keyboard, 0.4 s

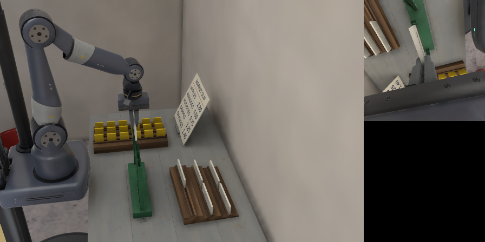R -163 852 1258, -1 100 -1, -98 -1 -19, 5. Base. Camera 1135, 1 55 83, 100 -2 0

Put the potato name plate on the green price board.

> f35 x5
